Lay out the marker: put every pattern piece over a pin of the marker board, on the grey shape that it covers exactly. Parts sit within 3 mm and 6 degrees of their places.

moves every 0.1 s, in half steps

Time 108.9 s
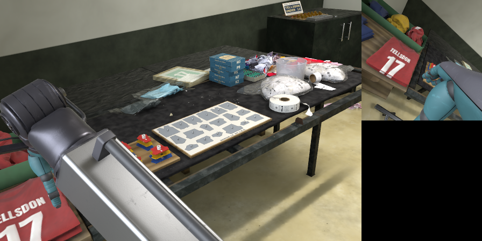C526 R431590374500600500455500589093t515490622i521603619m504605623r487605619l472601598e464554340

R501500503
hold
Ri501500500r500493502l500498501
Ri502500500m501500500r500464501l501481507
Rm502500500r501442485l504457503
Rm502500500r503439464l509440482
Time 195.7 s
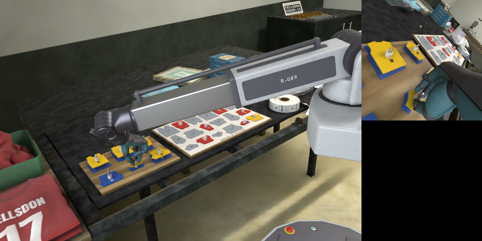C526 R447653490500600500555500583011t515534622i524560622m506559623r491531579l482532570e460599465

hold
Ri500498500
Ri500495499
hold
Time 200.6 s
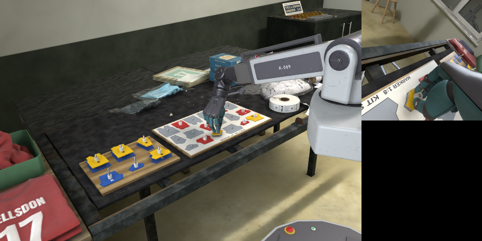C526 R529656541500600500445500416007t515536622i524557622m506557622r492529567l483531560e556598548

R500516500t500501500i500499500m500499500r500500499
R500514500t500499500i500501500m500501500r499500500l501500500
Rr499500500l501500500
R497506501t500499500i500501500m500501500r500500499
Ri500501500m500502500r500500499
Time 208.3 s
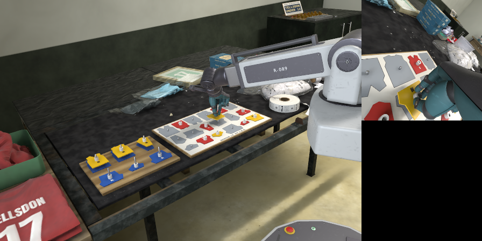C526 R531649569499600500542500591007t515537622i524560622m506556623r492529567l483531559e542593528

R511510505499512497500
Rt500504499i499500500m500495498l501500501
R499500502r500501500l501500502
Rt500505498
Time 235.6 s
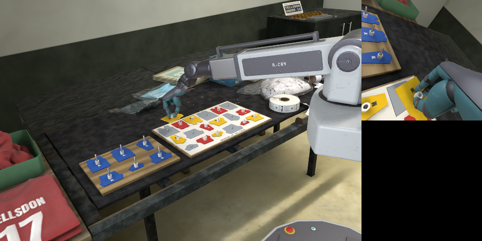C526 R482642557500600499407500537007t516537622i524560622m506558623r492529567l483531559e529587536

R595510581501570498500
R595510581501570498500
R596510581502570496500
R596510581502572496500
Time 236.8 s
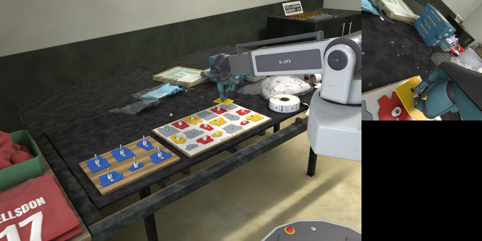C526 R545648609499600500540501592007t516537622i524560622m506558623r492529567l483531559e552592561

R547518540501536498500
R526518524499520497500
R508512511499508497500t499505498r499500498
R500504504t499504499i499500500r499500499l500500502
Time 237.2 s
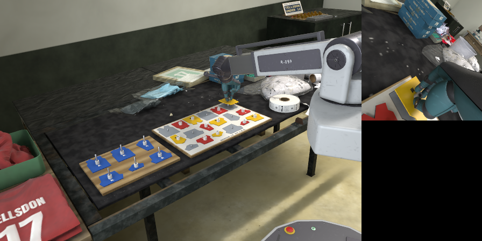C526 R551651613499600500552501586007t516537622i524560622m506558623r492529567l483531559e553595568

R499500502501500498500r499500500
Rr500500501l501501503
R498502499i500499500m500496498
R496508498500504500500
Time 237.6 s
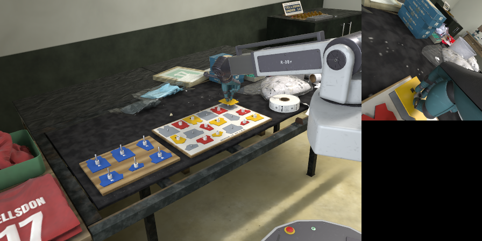C526 R551651613500600500552500585008t515537622i523560622m506558623r492529569l483531561e553595568

R493512497500508500500
R495516497
R498516499
R498518499
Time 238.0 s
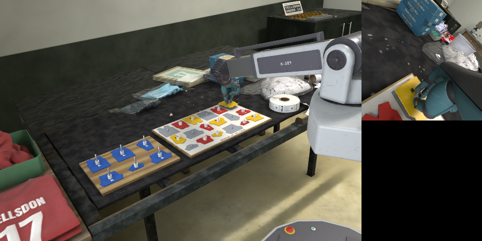C526 R550654613500600500555500584008t515537622i523560622m506558623r492529569l483531561e552598568

R497518501t499504499m500497499
R499518502t500501500m500499500r500500499l500500501
R500514500t500499500i500501500m500501500r500500499l500500499
R500508500r499500500l501500500
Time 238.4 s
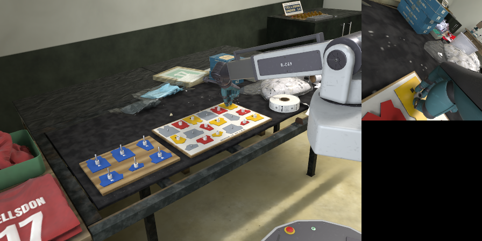C526 R550658613500600500555500584009t516536622i523561623m506559623r492529569l483531561e552601568

Rt500498500i500501500m500501499r500500501l501500500
Ri500502500r500500501
Rt500495500i500504500m500503500r500500499
Rt499490500i500507500m500507500r500500502l500500502
R497502501t499487500i500507500m500508500r500501503l499501504
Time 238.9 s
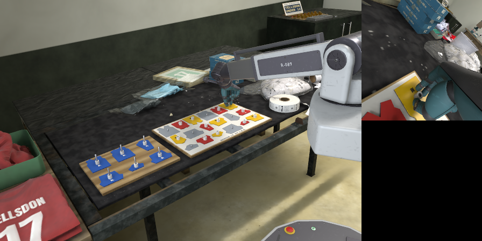C526 R550658613500600500555500584017t516533621i523567623m506563622r492529570l483531562e552601568

R497496501t499486501i500504500m500509501r499501506l499501505
R498480499t499489501m500506501r499501506l500501505
R492462494t500498501m500502501r499501505l500501505
R469460476t500504500i500499500m500499500l500501505
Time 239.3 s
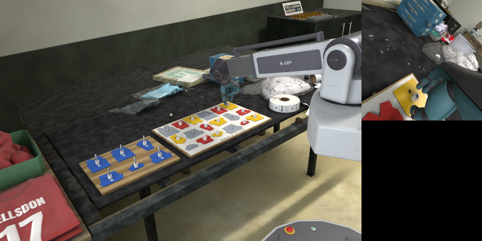C526 R549652612500600500555500584033t515522622i523569623m506570623r491531577l482532568e551597567

R442466455
R419476433
R402484418500498500500t500502500
R394488412
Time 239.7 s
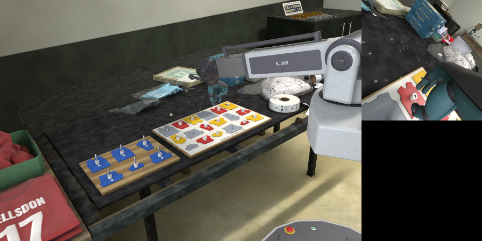C526 R530647596500600501554499584027t515526622i523568623m506569623r491531579l482532570e538593556

R392490411498498499500
R392490411
R392492411497498501500
R394492412499498502500
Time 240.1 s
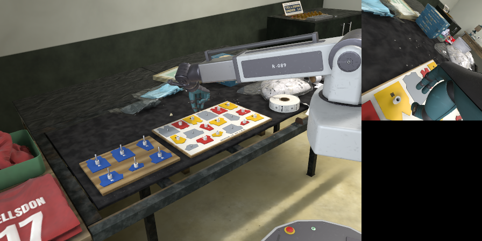C526 R507645577500600500553499585027t515527622i523568623m506569623r491531579l482532570e518591540

R391492413
R391490413497498501500
R392490411
R394492412
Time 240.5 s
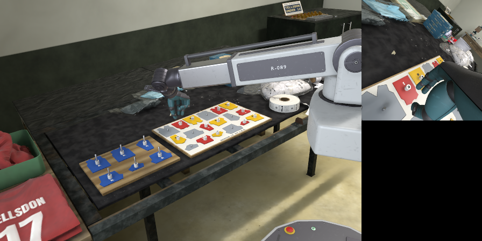C526 R484643557500600500552500585027t515527622i523568623m506569623r491531579l482532570e498589524

R392492411500498500500
R391492413
R395494414497498501500
R405502421497498501500
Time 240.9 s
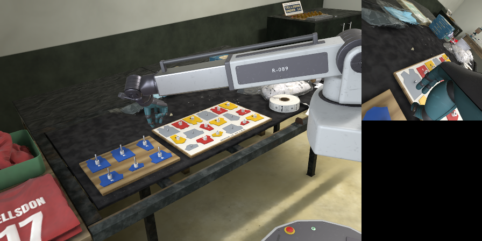C526 R464642540501600501552499586027t515527622i523568623m506569623r491531579l482532570e477588508

R419510433
R444516455499498502500
R468518478
R488512492
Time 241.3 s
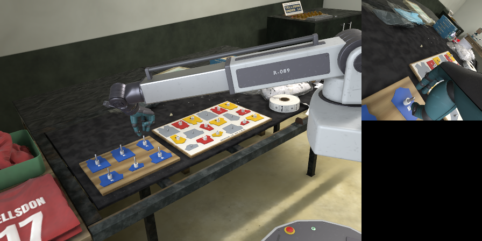C526 R451645529500600501551499586027t515527622i523568623m506569623r491531579l482532570e465591499

hold
hold
hold
R502512505t500504500i500495500m500496500
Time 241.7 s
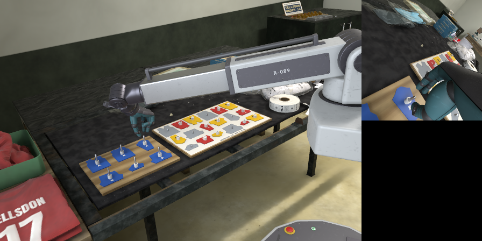C526 R451645529500600500551500586027t515527622i523568623m506568623r491531579l482532570e465591498

R502528505498502499500t500505500i500493500m500495500
R502544505t500505500i500493499m500495500
R503552504500502500500t500505500i500494499m500495500
R501542503t500505500m500495500
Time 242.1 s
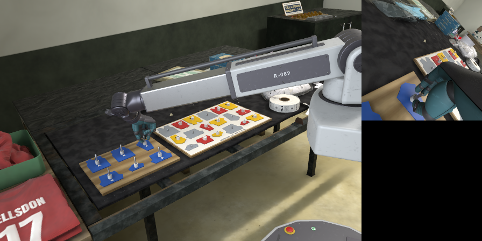C526 R452655529500600500552500586013t515533622i523560622m506562623r491531579l482532570e464599499

R499528502t500505500m500495500
R501514503t500504500i500497499m500495500
Rt500499500i500501500m500497500
Rt500505498i500499500m500499499r500500498
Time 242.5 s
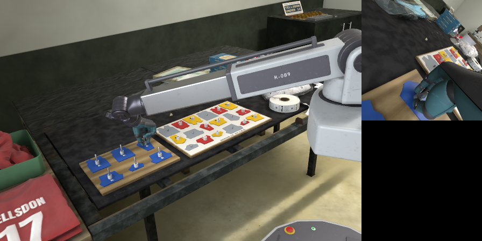C526 R452657529500600500552500586009t515534623i524559622m506558623r491531579l482532570e464602499

R500502500t501509496i499497499m500498498r500499496l501499497
Rt501506498i500498500m500499499l501499496
R499500502m500498499r500499496
Rt500504499i500497499r500499496l501499496
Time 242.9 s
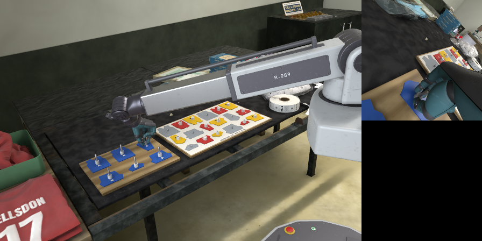C526 R451657529500600500552500586008t515536622i524559622m506558623r491530575l482531566e464602499

Rr500499496
R501498503r500499496l501500497
R501488503i499498500r500499496
R499474502t500505498
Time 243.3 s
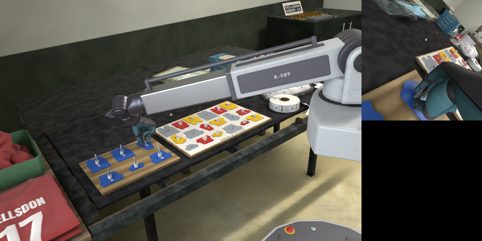C526 R451656529500600500552500586008t515536622i524558622m506558623r491529571l483531562e464601499

R500462500r500500497
R502454501t500506498i499497499m500497499l501500500
R501446503r500500497
R505444504500498500500l501500500
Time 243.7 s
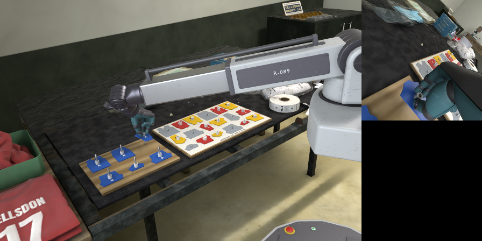C526 R452645529500600500552500586007t515536622i523558622m506558623r492529569l483531561e464593499

R524460514500478500500t501506498r500500497l501500500
R547476527500456500500
R572490539500434500500r500500497l500500499
R587496546500420500500t501507498i500496499r500500497
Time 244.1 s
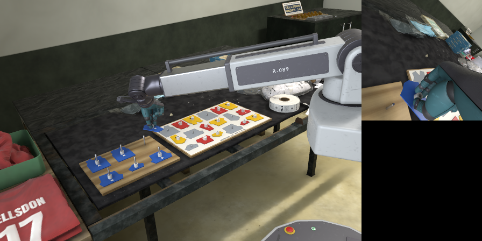C526 R463641536500600500516500599007t515536622i523558622m506558623r492529568l483531560e482587501

R594500549500414500500r500500497
R596504550499412502500r500500497l501500500
R595506552499412502500
R596510550499412502500
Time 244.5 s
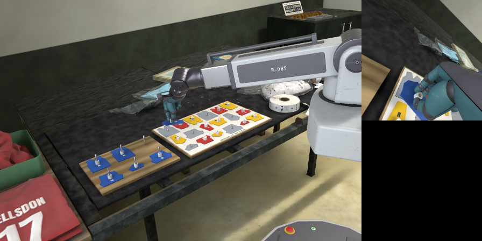C526 R484642546501600499452501588007t515537622i524558622m506558623r492529566l483531559e518586512

R592510548501416503500
R586508548501420503500
R581508548500424500500
R581508548500424500500
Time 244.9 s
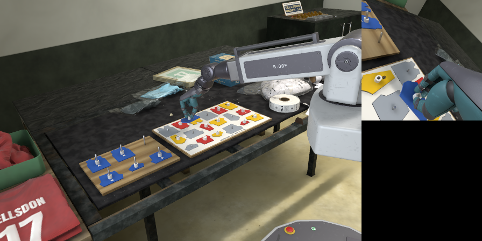C526 R500643555501600499415501552006t515537622i524558622m506558623r492529566l483531559e544588529

R584508547500420500500
R588508548502416501500
R589510549500412500500
R591512550498410499500
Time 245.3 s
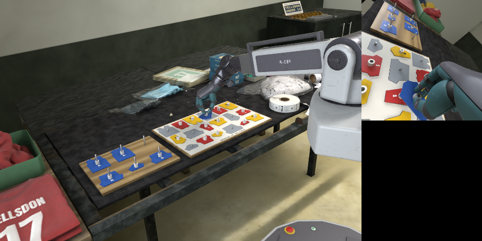C526 R522645566500600501401500485006t515537622i524558622m506558623r492529566l483531559e561589551

R593510551498410499500
R594510549498410499500
R590512548499414497500
R579516544500422496500t501505498m500496498
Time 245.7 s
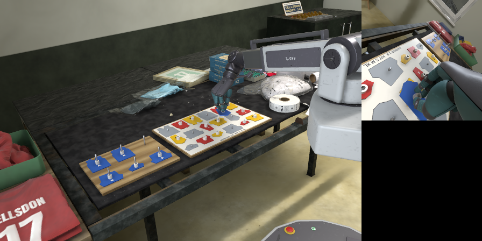C526 R539647575498600501425499434006t515537622i524558622m506558623r492529566l483531559e569592574

R561518536498438495500
R540518523498460495500
R521514512500478496500
R507508503
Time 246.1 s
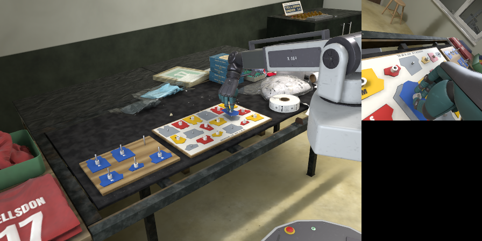C526 R549651581499600500450500413007t516536622i524558622m506558622r492529566l483531559e570595585

hold
hold
hold
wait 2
R498500499
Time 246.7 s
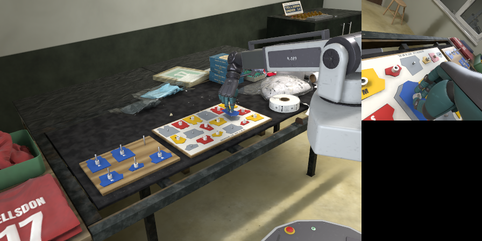C526 R549651581500600500450500413007t516536622i524558622m506558622r492529566l483531559e570595585

R496500498
hold
hold
hold
R502506501500504500500
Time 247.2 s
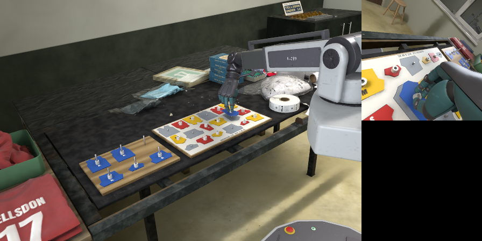C526 R549651581500600500450500413007t516536622i524558622m506558622r492529566l483531559e569595584

R503512499500510500500
R503514499
R500516500
R499518502
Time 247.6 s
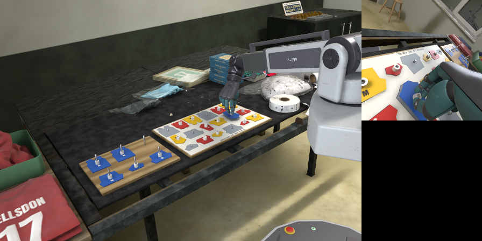C526 R550654580500600500446500416007t516536622i524558622m506558622r492529566l483531559e571598584

R500518500t500505499m500498500
R500518500t500502500i500499500m500499500r500500499
R498516499t500499500i500501500m500500499r500500499l500500499
R497512501m500501500r499500500l499500500
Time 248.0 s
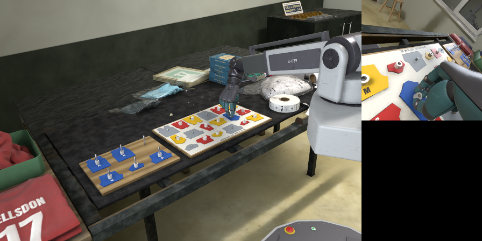C526 R550658580500600500446500416008t515535622i524558622m507558622r492529566l483531558e571601584

Ri500501500r499500500l500500501
Rt500499500i500501500m500502500r500500501l501500501
Rt500496500i500504500m500504500r501500500l501500500
Rt500491500i500510500m500510500r500500503l500500503
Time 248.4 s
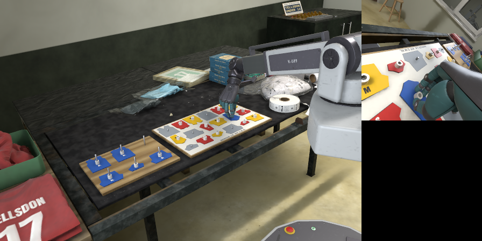C526 R550658580500600500446500416012t516534621i524561622m507561622r492529567l483531559e571601584

R500500500t500489500i500510500r500500505l500500505
R500494500t499489501i500506501m500508501l500501509
R497480501t499494501
R491466496t500500501i499499500m500501500r499501503
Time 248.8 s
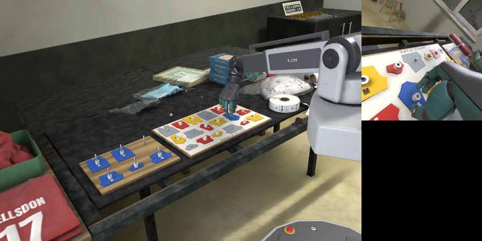C526 R550655580500600500446500416032t515523622i524569623m507570623r492529573l482531567e571600584

R472462475t500503500m500499500r499501503
R446464454l500501502
R423474434r500501502l500501502
R407482420r500501502l500501502
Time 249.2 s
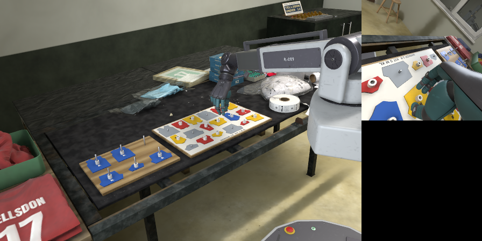C526 R537648569501600501447501415028t515526622i523568622m506569623r492530577l482532569e562593575

R401486415r500501502
R399488414l501500502
R397488413499498502500
R398490412
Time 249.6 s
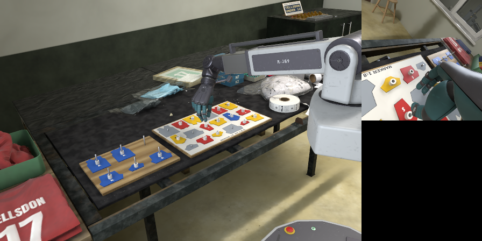C526 R515645550501600501448501415027t515526622i523568622m506569623r492531579l482532571e545590559

R398490412
R399490414
R399488414
R399488414
